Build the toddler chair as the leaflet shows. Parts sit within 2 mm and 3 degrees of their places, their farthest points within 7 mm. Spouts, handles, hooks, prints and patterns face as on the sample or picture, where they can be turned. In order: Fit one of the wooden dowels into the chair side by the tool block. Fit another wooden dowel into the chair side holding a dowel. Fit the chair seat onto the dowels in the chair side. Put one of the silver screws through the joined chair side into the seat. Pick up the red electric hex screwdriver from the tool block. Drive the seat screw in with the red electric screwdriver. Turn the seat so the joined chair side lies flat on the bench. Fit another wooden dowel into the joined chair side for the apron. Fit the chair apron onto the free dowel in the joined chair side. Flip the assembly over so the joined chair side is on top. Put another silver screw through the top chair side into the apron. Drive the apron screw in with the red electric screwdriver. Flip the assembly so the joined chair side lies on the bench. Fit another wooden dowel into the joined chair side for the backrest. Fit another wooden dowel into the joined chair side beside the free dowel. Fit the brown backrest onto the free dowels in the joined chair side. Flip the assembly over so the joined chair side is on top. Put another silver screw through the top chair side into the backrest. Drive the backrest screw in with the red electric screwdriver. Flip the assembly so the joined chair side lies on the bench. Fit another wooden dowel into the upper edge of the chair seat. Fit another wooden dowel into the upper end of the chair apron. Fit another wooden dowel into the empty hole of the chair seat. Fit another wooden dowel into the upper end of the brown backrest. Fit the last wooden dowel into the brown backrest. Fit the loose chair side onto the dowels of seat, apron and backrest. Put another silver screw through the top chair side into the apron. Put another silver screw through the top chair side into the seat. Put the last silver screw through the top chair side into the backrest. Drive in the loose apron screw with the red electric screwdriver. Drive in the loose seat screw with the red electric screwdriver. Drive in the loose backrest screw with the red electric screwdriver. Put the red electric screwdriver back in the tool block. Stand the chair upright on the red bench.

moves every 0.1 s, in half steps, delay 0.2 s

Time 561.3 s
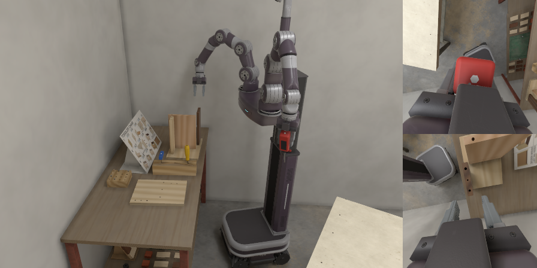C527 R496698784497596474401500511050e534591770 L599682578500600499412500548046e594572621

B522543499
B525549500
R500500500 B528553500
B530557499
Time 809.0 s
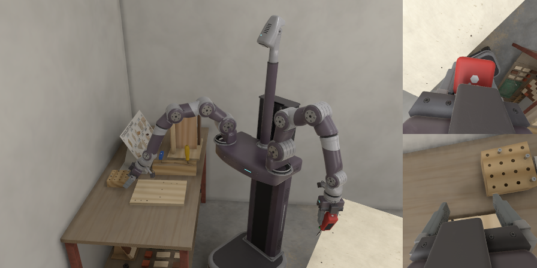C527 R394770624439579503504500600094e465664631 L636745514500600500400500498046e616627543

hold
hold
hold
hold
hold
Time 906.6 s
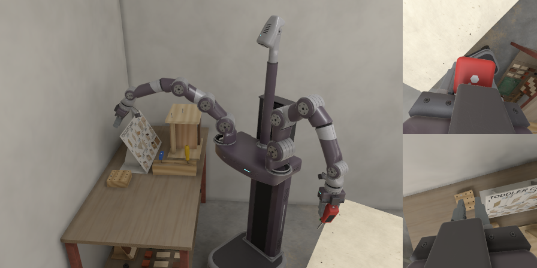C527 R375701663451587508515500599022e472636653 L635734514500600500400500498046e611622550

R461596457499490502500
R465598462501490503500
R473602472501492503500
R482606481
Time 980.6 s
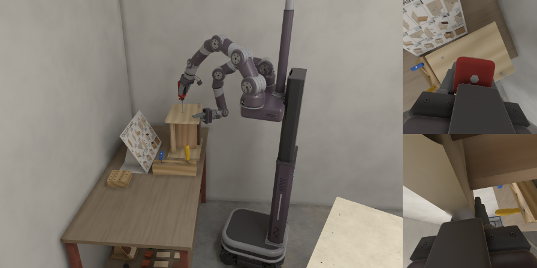C527 R486716727413500451500600499022e531648758 L468679748468591525565501576046e527586692

hold
hold
hold
hold
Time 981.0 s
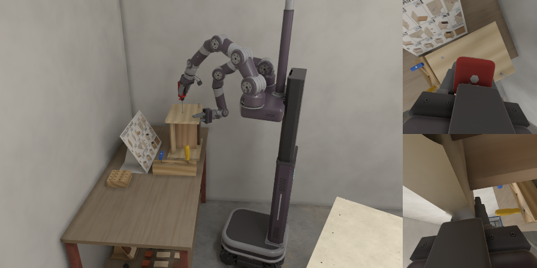C527 R486716727413500451500600499022e531648758 L468679748468591525564501576046e527586692

hold
hold
hold
hold
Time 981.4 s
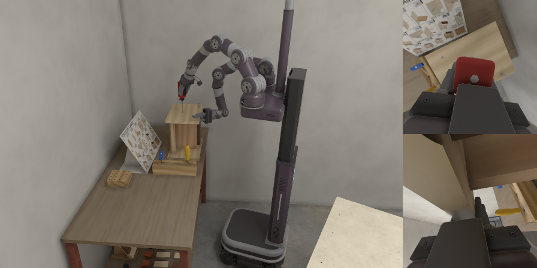C527 R486716727413500451500600499022e531648758 L468680748468591525565501576046e527586692

hold
L504500498
hold
L504502498
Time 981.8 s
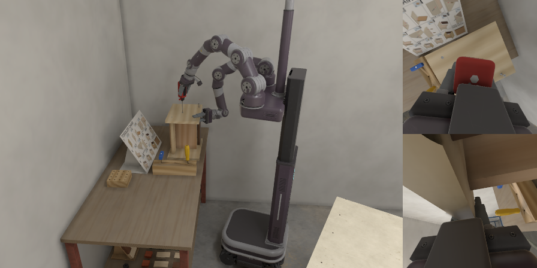C527 R486716727413500451500600499022e531648758 L468680748468591525565501576046e527586692

hold
hold
L504504498
hold
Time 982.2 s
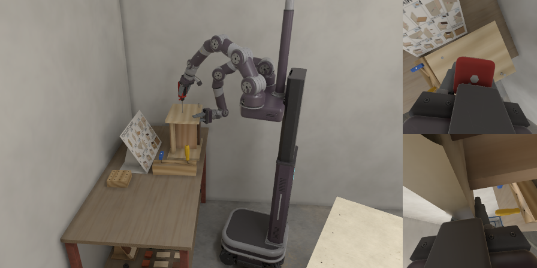C527 R486716727413500451500600499022e531648758 L468680748468591526566502575046e527586692

hold
L504506498
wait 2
L503508499
hold
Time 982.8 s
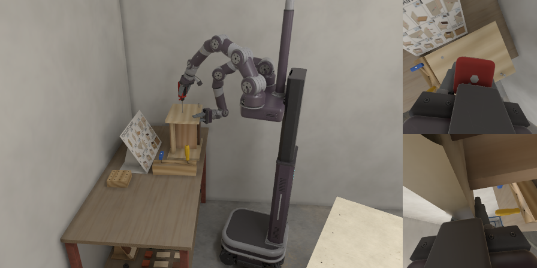C527 R486716727413500451500600499022e531648758 L468680748468591525565502576046e527587692

L504508498
hold
L504510498
hold
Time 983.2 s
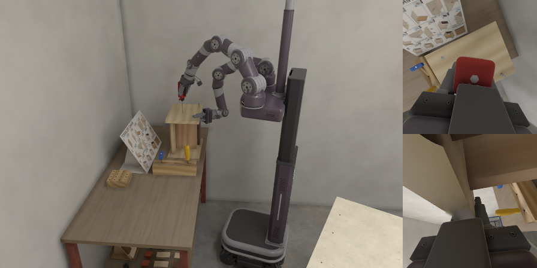C527 R486716727413500451500600499022e531648758 L468680748468591525564502576046e527587692

hold
hold
L504510498
hold
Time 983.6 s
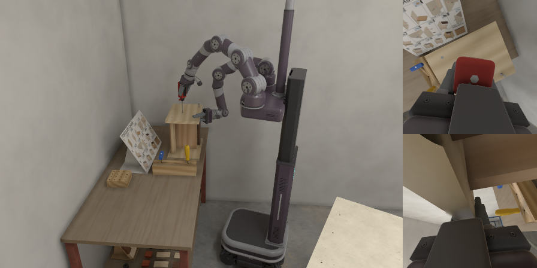C527 R486716727413500451500600499022e531648758 L468680748468591525564501576046e527587692

L504512498
hold
hold
L503512499
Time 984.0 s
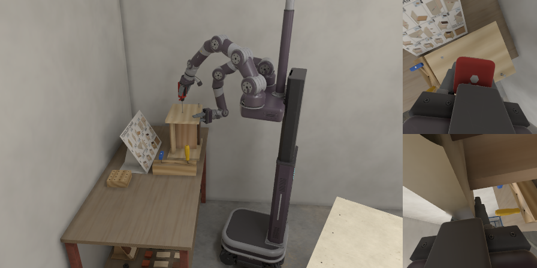C527 R486716727413500451500600499022e531648758 L468680748468591525564501577046e527587692

hold
L504512498
L504512498
L504514498
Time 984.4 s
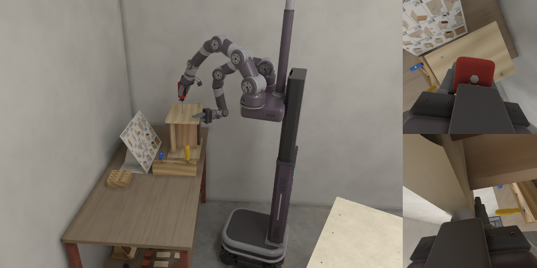C527 R486716727413500451500600499022e531648758 L468680748468591525564501577046e526587693

hold
hold
hold
hold
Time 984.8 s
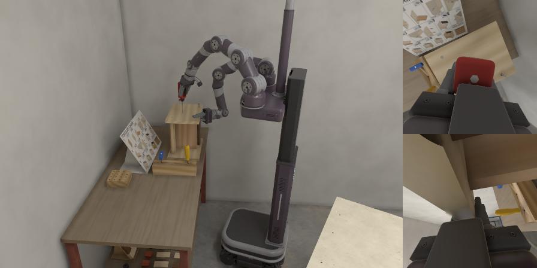C527 R486716727413500451500600499022e531648758 L468681748468591525564501577046e526587693

hold
hold
hold
hold
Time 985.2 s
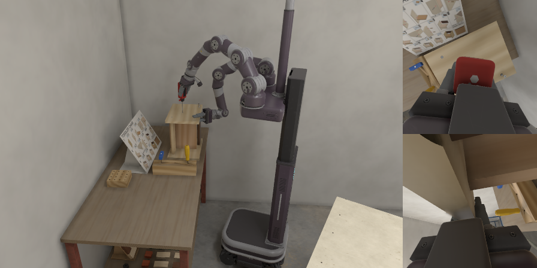C527 R486716727413500451500600499022e531648758 L468681748468591525564501577046e526587693

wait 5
L503508499
L503504499
L506496499
L506486499
L506470499
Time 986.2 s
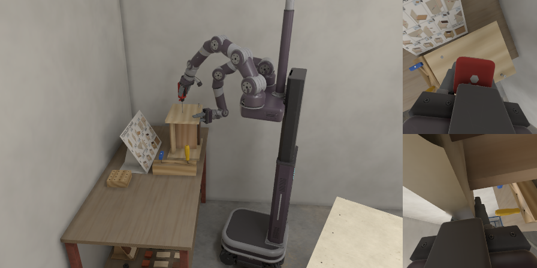C527 R486716727413500451500600499022e531648758 L468681748468591525564501577046e526587693

L506450499
L505432496
L505448496
L501464498
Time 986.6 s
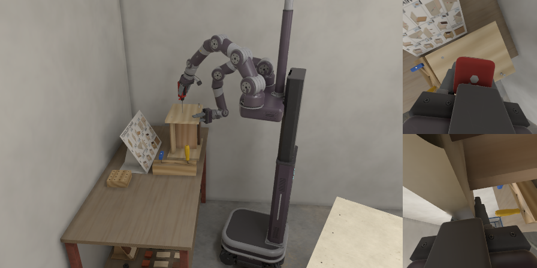C527 R486716728413500451500600499022e531648758 L467677748469592525566502575046e528585691

L500474500
L501484498
L504492498
hold
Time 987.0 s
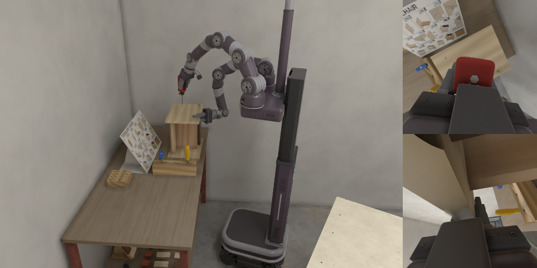C527 R487716728413500451500600499022e531648758 L468669748469592525567502574046e529581690

hold
L512494503500502500500
L524492511500504500500
L541488522502506501500
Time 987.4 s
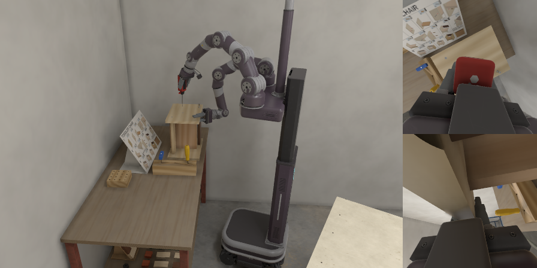C527 R487716728413500451500600499022e531648758 L468669748469592525567502574046e529581689

L557486533502510501500
L571484545501512498500
L579484550501514498500
L576488548500514500500
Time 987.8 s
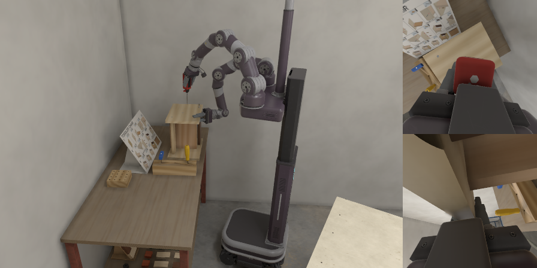C527 R487716728413500451500600499022e531648758 L478667755470591528571502570046e533580691

L566496541500512500500
L548504529501508498500
L532508517501506498500
L518510505
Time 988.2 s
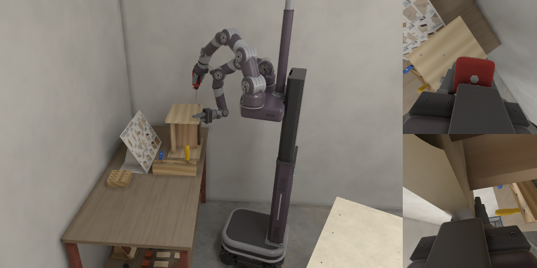C527 R487716728413500451500600499022e531648758 L492666766473592530577502563046e540579695

L508508498
hold
hold
hold
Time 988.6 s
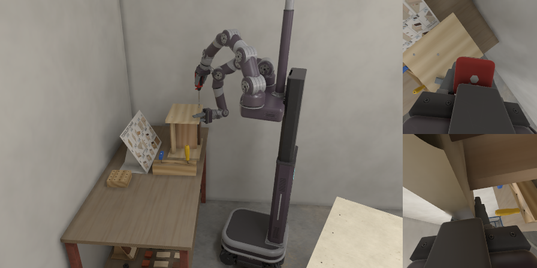C527 R487716728413500451500600499022e531648758 L495669767475592530578501562046e541580697

hold
hold
L501496496
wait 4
L503494495502504501500
L501494496502508501500
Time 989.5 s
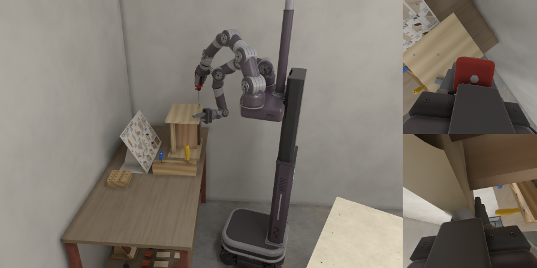C527 R487716728413500451500600499022e531648758 L495669767475592530578501562046e541580697

L499496497500514500500
L499496497499520502500
L498494496501524503500
L498494496502528501500
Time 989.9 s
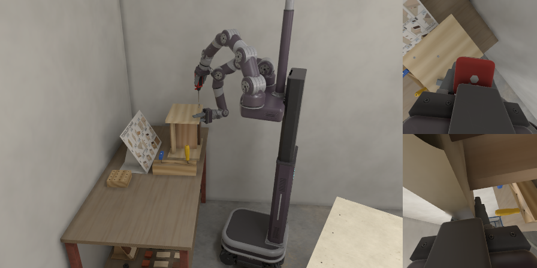C527 R487716728413500451500600499022e531648758 L495669767477592532582501557046e540580697

L498496496502526501500
L498496496500522500500
L499496497500516500500
L499494497502510501500
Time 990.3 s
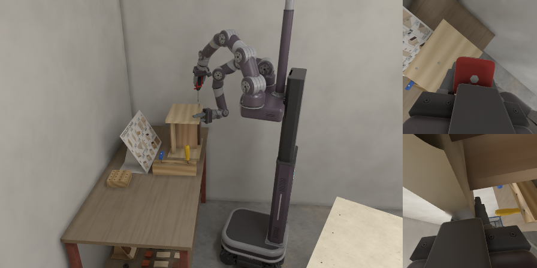C527 R487716728413500451500600499022e531648758 L494669767483591537592501540046e538581696

hold
hold
L505496496500500500500
hold
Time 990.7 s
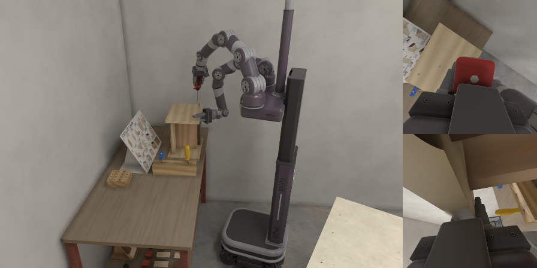C527 R487716728413500451500600499022e531648758 L493668767486591538595501531046e537581695

hold
L506498499
L507500500
L511502502
L514502504
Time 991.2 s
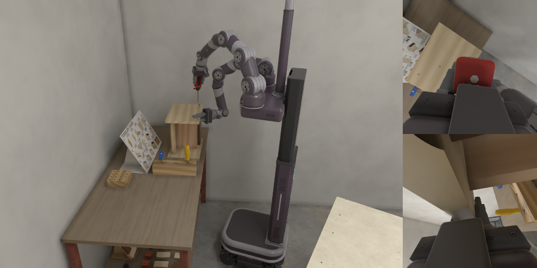C527 R487716728413500451500600499022e531648758 L493669768486592538595501531046e537581695

L513502502
L510500499
hold
L504496498
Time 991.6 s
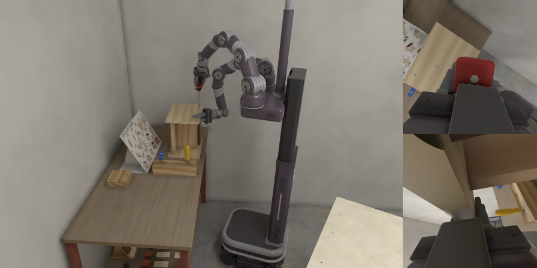C527 R487716728413500451500600499022e531648758 L495670769486592538595501531046e537582697

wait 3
L502496497
L503498499
L503500499
L503502499
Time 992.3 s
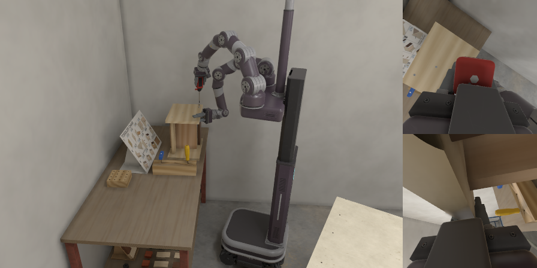C527 R487716728413500451500600499022e531648758 L496671769486592538595501531046e537582697

L503504499
L503504499
L501502498
L501502498
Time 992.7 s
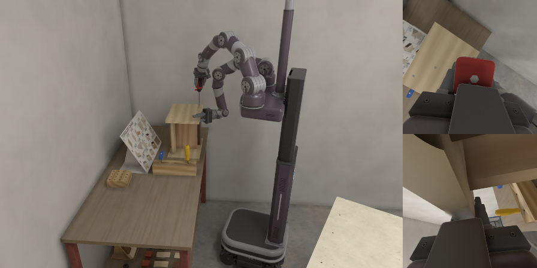C527 R487716728413500451500600499022e531648758 L495672770486592538595501531046e537583698

L502500497
L502502497
L502504497
hold
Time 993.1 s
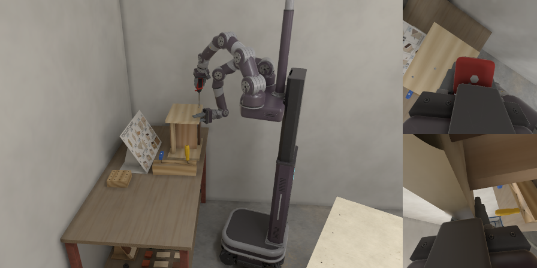C527 R487716728413500451500600499022e531648758 L495673771486591538595501531046e537584698

L503506495
hold
hold
L502504497
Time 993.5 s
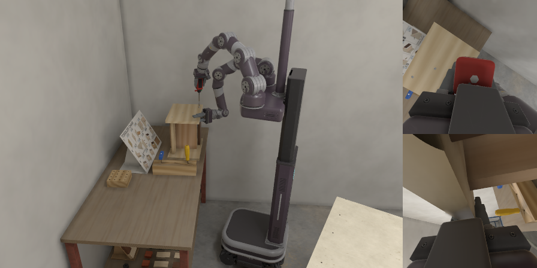C527 R487716728413500451500600499022e531648758 L495674771486591538595501531046e537584698

hold
L503504495
hold
L503506495
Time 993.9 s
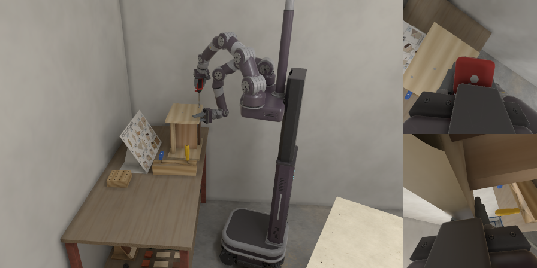C527 R487716728413500451500600499022e531648758 L495674771486591538595501532046e536584698

hold
hold
L502506497
hold
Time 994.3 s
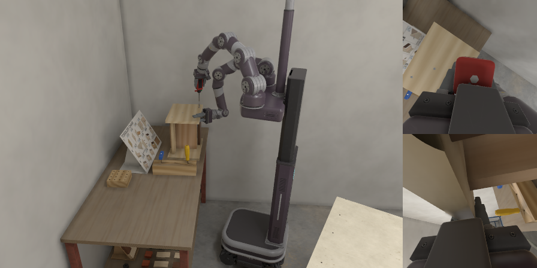C527 R487716728413500451500600499022e531648758 L495674771486591539595501532046e536584698

L503508495
hold
hold
hold
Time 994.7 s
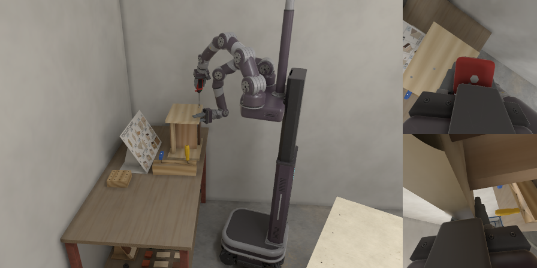C527 R487716728413500451500600499022e531648759 L495674771486591538595501532046e536585699

hold
hold
hold
hold
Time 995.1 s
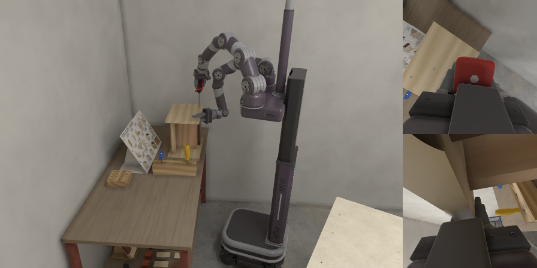C527 R487716728413500451500600499022e531648759 L495674771486591539595501532046e536585699

hold
hold
hold
hold
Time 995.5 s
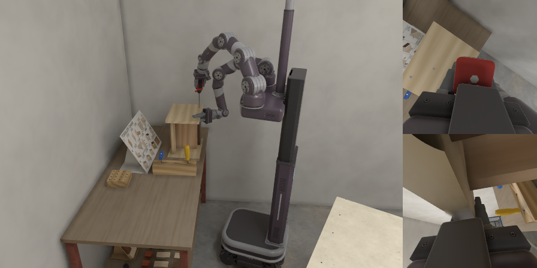C527 R487716728413500451500600499022e531648758 L495674771486591538595501532046e536585699

hold
hold
hold
hold
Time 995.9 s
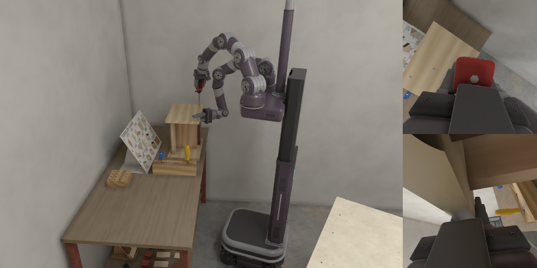C527 R487716728413500451500600499022e531648758 L495675771486591538595501532046e536585699

hold
hold
hold
hold
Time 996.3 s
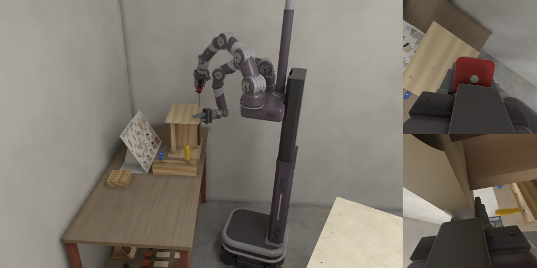C527 R487716728413500451500600499022e531648758 L495675771486591538595501532046e536585699

L502504497
hold
hold
L503506495
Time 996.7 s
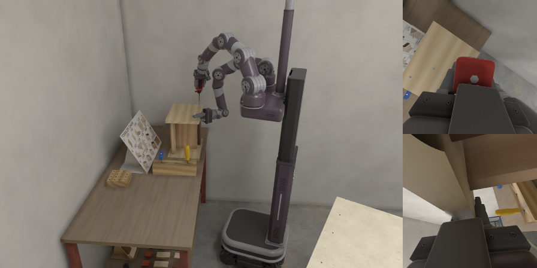C527 R487716728413500451500600499022e531648758 L495675771486591538595501532046e536585699

hold
hold
L502506497
hold
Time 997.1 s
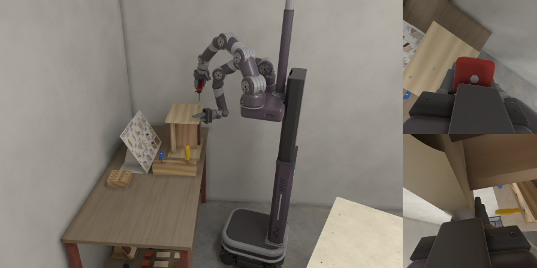C527 R487716728413500451500600499022e531648759 L495675771486591538595501532046e536585699

L502508497
hold
hold
L503508495
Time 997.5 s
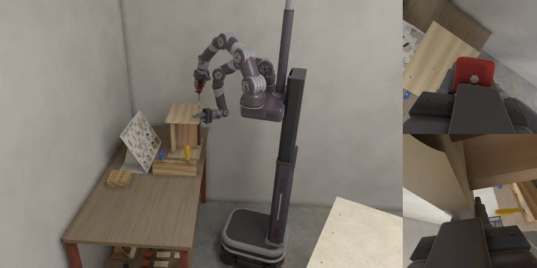C527 R487716728413500451500600499022e531648759 L495675771486591538595501532046e536585699

L503510495
hold
L502510497
hold
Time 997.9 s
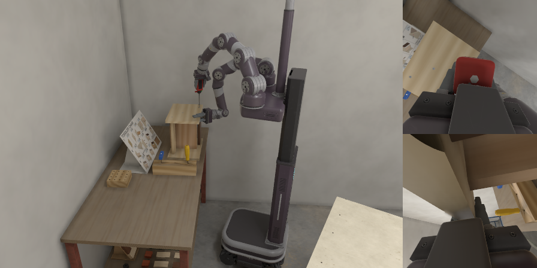C527 R487716728413500451500600499022e531648759 L495675771486591538595501533046e536585699

L502512497
hold
hold
L502512497
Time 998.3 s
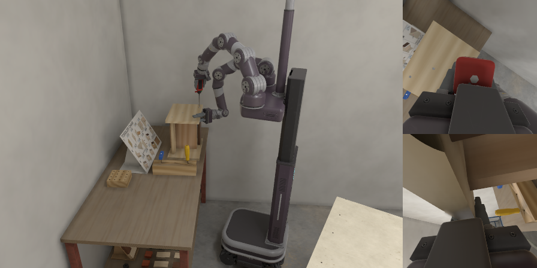C527 R487716728413500451500600499022e531648759 L495675771486591538595501533046e536585699

hold
L502512497
hold
L503512495
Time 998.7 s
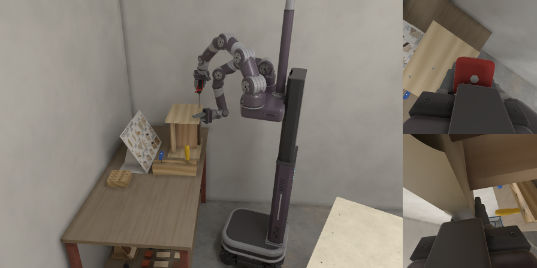C527 R487716728413500451500600499022e531648759 L495676771486591538595501533046e536585699

L503514495
hold
L502514497
hold
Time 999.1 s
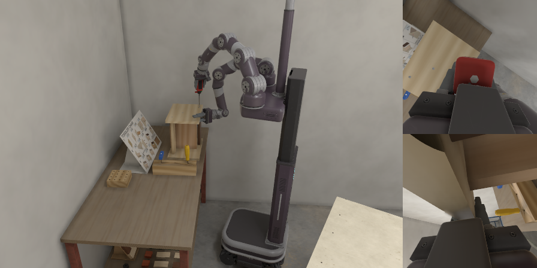C527 R487716728413500451500600499022e531648759 L495676771486591539594501533046e536585699

L502514497
hold
hold
L502514497
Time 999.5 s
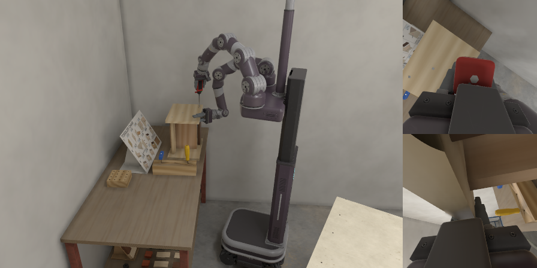C527 R487716728413500451500600499022e531648759 L495676771486591538594500533046e536586699

hold
hold
L502514497
hold
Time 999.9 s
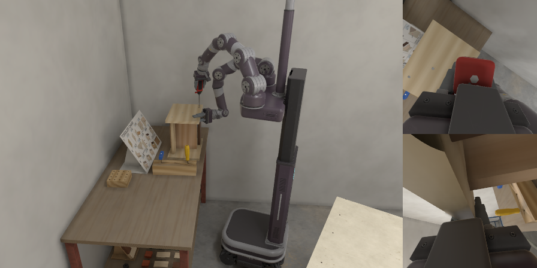C527 R487716728413500451500600499022e531648759 L495677771486591538594500533046e536586699

hold
L503514495
hold
hold
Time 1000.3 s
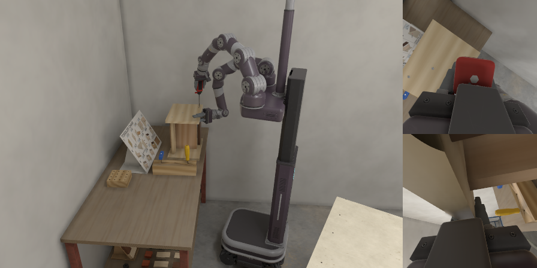C527 R487716728413500451500600499022e531648759 L495677771486591538594500533046e536586699

L502512497
L502512497
L502512497
hold
